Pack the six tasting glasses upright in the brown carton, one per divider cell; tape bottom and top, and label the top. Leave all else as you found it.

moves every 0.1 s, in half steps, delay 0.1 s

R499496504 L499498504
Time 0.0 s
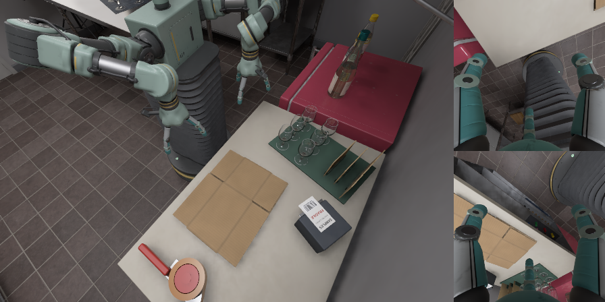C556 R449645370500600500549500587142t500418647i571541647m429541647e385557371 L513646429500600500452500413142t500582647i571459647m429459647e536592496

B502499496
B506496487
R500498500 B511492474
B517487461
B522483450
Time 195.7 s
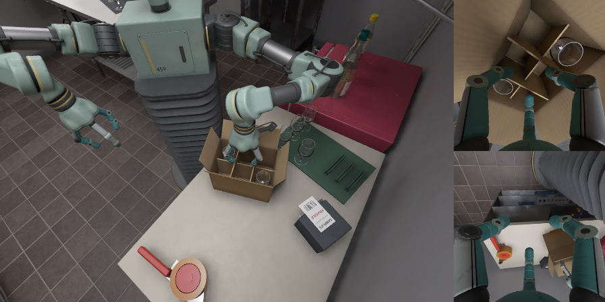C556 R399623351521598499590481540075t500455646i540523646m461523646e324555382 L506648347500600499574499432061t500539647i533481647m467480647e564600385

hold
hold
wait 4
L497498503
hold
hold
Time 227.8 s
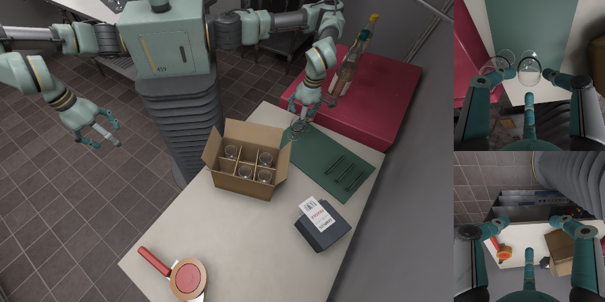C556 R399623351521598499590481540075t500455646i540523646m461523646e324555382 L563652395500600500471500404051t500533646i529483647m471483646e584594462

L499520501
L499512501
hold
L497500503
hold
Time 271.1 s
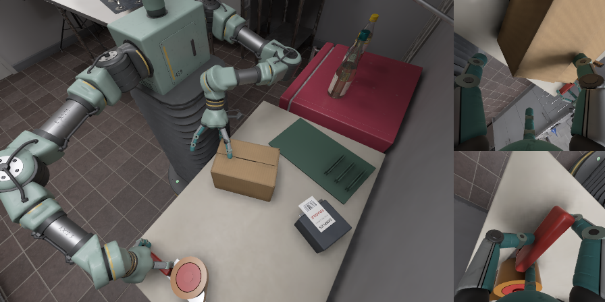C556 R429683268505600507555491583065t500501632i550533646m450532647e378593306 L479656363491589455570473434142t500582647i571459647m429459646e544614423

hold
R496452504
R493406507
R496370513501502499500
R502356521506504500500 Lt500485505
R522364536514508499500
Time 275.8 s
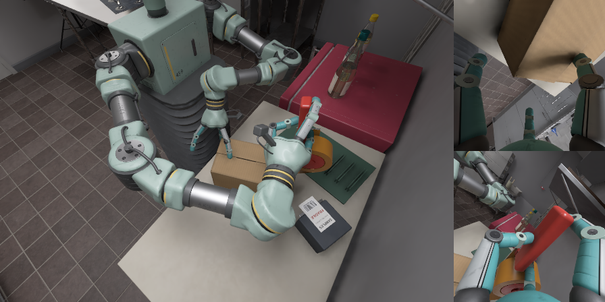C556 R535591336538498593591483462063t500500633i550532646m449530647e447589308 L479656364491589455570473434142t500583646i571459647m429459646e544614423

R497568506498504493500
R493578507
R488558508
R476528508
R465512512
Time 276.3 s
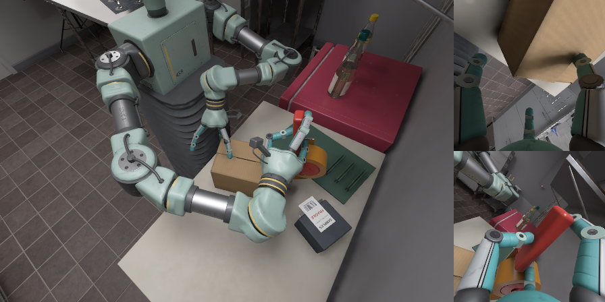C556 R534602337540497592590481461063t500500633i550532646m449530647e445595308 L479656364491589454570473434142t500583647i571459647m429459646e544614423

R454502515
R447500517
R447498517
R450498517i501497500m500494499
R464492513i500497500m499488499
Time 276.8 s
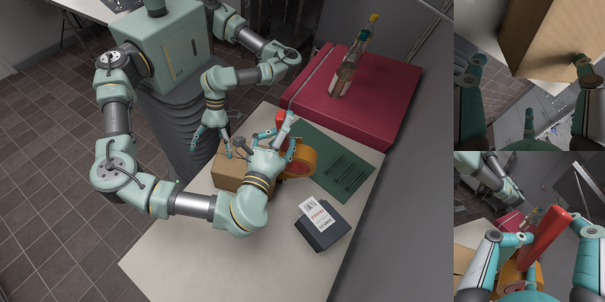C556 R525604340540497592589479461064t500501632i551529646m451535647e435596304 L479656364491589454570473434142t500583647i571459647m429459646e544614423

R479484508i500498501m501485499
R490474505i498494501m505483500
R496468502i497491502m508481502
R496474502i495488501m506482502 Lt500486505
hold
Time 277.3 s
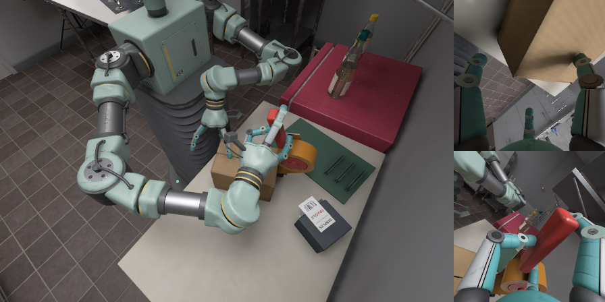C556 R522600341540497592589477461070t500505628i552531647m452541644e430595303 L479656364491589454570473434142t500582647i571459647m429459646e544614423

hold
hold
hold
R534496510492492515500
R567494515483484522500 Lt500486504
R580488513483484522500i497498500m498487503
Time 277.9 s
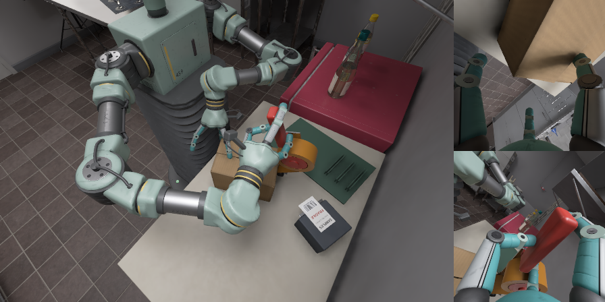C556 R523600341539498592590479462070t500505629i552531647m452541644e431594303 L478656364491589455570473434142t500583647i571459647m429459646e544614423

R565478505i496495499m501485504
R538462500i496490499m501485504
R513448498i497484499m503484503
R492446500i495483500m506482502
R478454504i494482501m509480501
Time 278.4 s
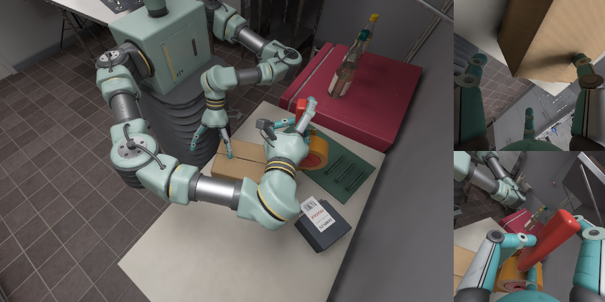C556 R534595342532509594594486470069t500505629i549535645m450538647e448587309 L479656364491589454570473433142t500582646i571459647m429459646e544614423

R468472506
R465486506
R472494504
R483494504
hold
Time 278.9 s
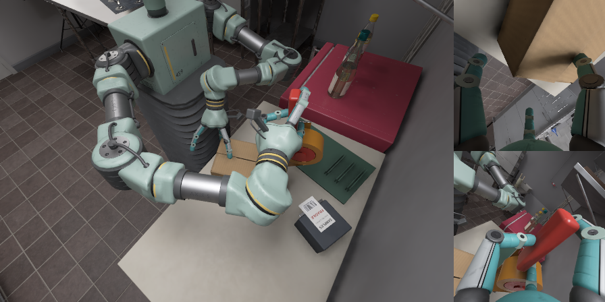C556 R529590342532509594594486469067t500504629i549533646m451536647e442584307 L478656364491589455570473434142t500583646i571459647m429459646e544614423

hold
hold
R475508513492500488500e473498491
R454518521486500479500
R453524519488502481500
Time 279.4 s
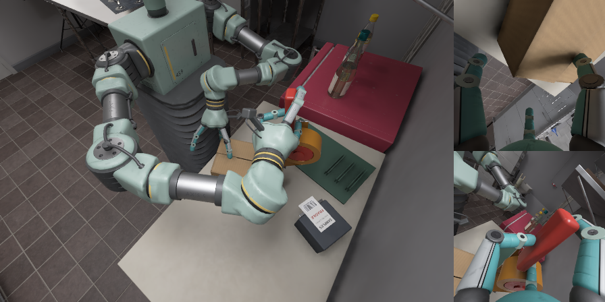C556 R527590343532509594594482470067t500504629i549533646m451536647e440584306 L479656364491589454570473433142t500583646i571459647m429459646e544614423

R467524513
R485520505497500494500 Lt500485505
R494516503
R496510504
R490510505
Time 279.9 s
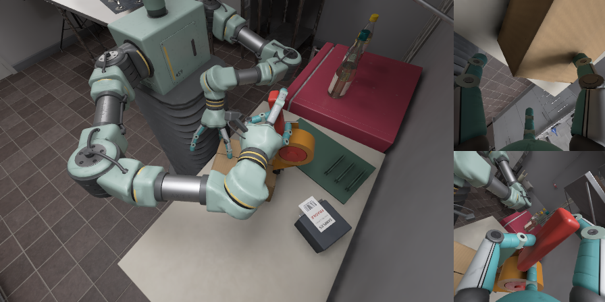C556 R521594345534511594592474470067t500504629i550533646m451537647e432585303 L478656364491589455570473434142t500583646i571459647m429459646e544614423

R475508507500500500500
R460508512
R441508517501500499500i500496500m497489499
R430506520i499495501m497487499 L499512504
R429502522500500500500i498495501m498487500 L501492511
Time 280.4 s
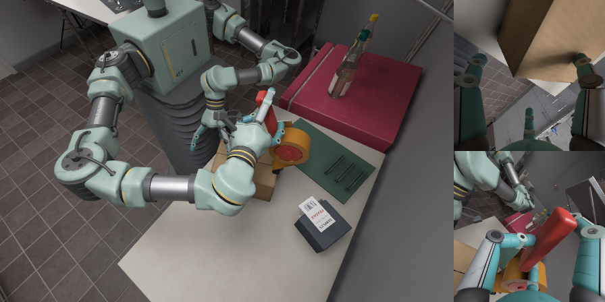C556 R515595347534511593591471470069t500504629i551530646m452542646e426586302 L479656364491589454570473434142t500583647i571459647m429459646e544614423

R435502522i497492501m502484500 L504472520
R447504517501500501500i495487501m505483501 L509464541
R458502516i494484501m508481501 L516466560
R467502516 L519484571t500499500
R470502516500498503500 L519502568t500510497
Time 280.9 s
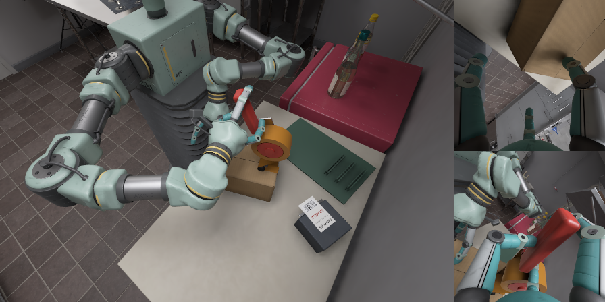C556 R503596350535511593590469470069t500505628i551531647m453541645e413587300 L480652370489590459570478432139t500568651i571459647m429459646e547611425

R469502513 L512522549t500513496
R468502511500500500500 L506534527
R462502512500500500500 L501536511t500505498
R454502515500500500500 L499530504
R440504519500500500500
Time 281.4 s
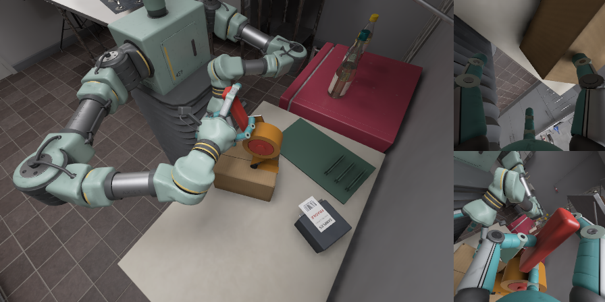C556 R496596353534511593590468471069t500505628i552531647m454541645e406587300 L482656377488590458570477432142t500584646i571459647m429459646e550614432

R432504522499500499500 L504520501
R425504524500500497500 Lt500495502
R421504525500500497500 Lt500494502
R418504525500500497500 Lt500494503
R418504525 Lt500493503
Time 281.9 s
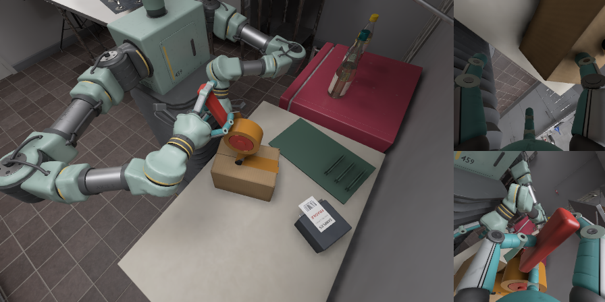C556 R481597357535511593589465471069t500505628i552531647m454541645e392589302 L482657377490589456569474432142t500586645i571459647m429459646e550615432

R416502527499498499500 Lt500492503
R421502525499498499500 Lt500492503
R443502518 Lt500491504
hold
Lt500491504
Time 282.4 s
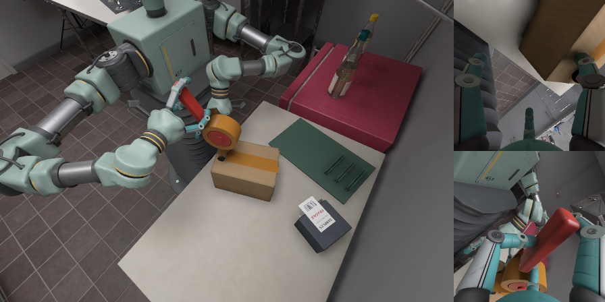C556 R465597362535511593588462471069t500505628i552531647m454541645e376591307 L482657377490589455569474432142t500585645i571459647m429459646e551615432

Lt500490504
Lt500490504
R501498501501500501500 Lt500490504
Lt500489504
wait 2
R485486508498500496500 Lt500489504
R464478513496500486500
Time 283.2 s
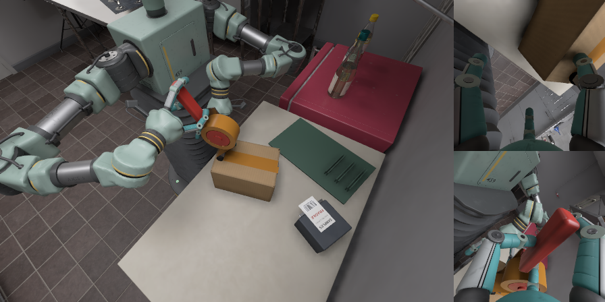C556 R465597362535511593588462471069t500505628i552531647m454541645e375591307 L482656377491589455569473433142t500583646i571459647m429459646e551615432

R425488524493500469500i498497500m497488502 Lt500488504
R391512534488500454500i499493500m498487503
R372542537483500441500i499489499m501485503
R369566538480500436500i498485500m504483503e369526597 Le502518510
R379586536478498432500i497484500m506482502e386522596
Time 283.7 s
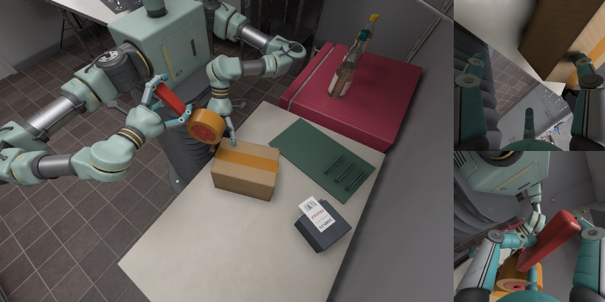C556 R449599366537508592578443474069t500504628i549535646m451537647e357593317 L482656377491589455569473433142t500583646i571459647m429459646e551614432

R390604532478498432500i495483500m508481500e407524591 Lt500488504
R405618527480498430500e430520574
R418628522480498430500 Lt500487504
R436634517480498433500
R453632514480498439500e521492473
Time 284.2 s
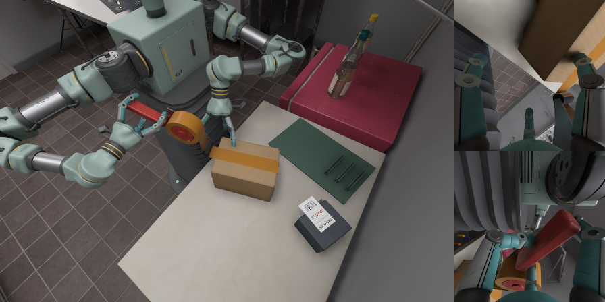C556 R427620373541502591542411484066t500503629i548534646m452535647e338598334 L482656377491589455569473433142t500583646i571459647m429459646e551615432

R469620510480498447500e548484444 Lt500487504
R482604508482500454500e563488433
R495574506486500465500e558496442
R502548504490500475500e545504460 Lt500487504
R504522501 Lt500487504
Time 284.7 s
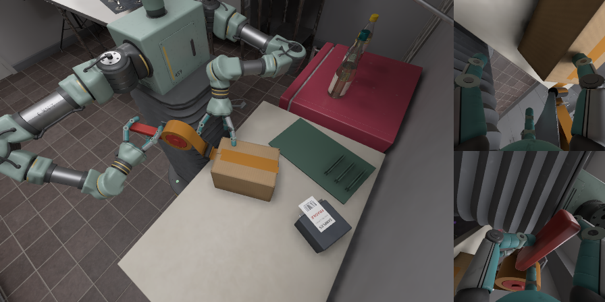C556 R420644374541498591508400494065t500503629i548534646m452534647e347596325 L482656377491589455569473433142t500582646i571459647m429459646e551614432

R503508503
R501500501
hold
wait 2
Lt500486504
R503496503498500496500
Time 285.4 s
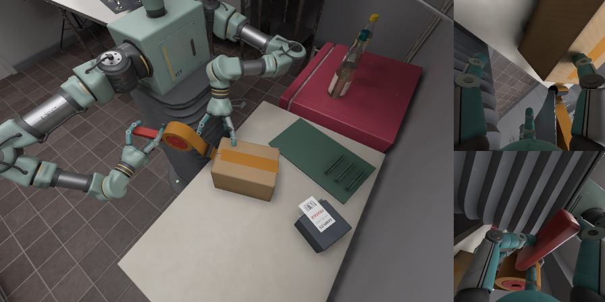C556 R421648374540498592503400496065t500503629i548534646m452534647e350597322 L482656377491589455569473433142t500582646i571459647m429459646e551614432

R504496501
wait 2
R501496501
R501496501498500496500
hold
R501496501497500497500 Lt500486505
R509496502494500500500
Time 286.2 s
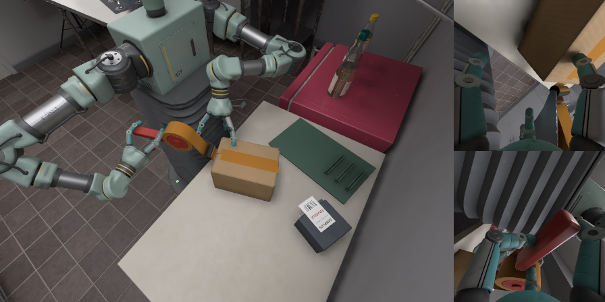C556 R421648374540498592502400497065t500503629i548534646m452534647e351597322 L482656377491589455569473433142t500582646i571459647m429459646e551614432

R517498502492500503500
R521498500
R521498498
R518496498
R517496496
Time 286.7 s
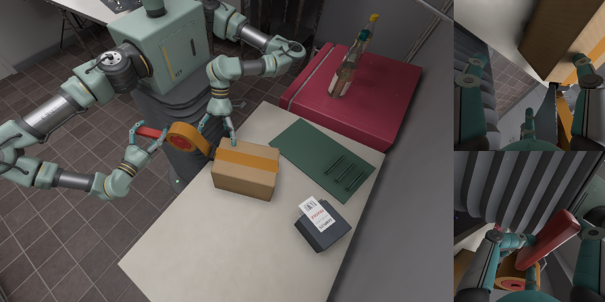C556 R424648374540502592505400500065t500503629i549535646m452534647e351597321 L482656377491589455569473433142t500583646i571459647m429459646e551614432

hold
Lt500484505
hold
Lt500483505
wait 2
R507508501 Lt500482505
R507520501498498496500
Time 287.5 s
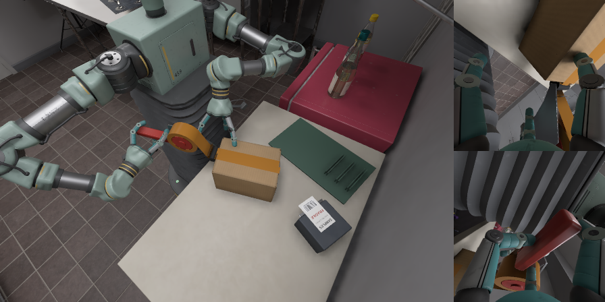C556 R425648374540502592505400499065t500503629i549535645m452533647e352597321 L483657376491589455569473433142t500584646i571459647m429459646e551615433

R507530501
R507532501 Lt500481506
R507526501
R508514500499500499500
R514474494502500515500 Lt500481506
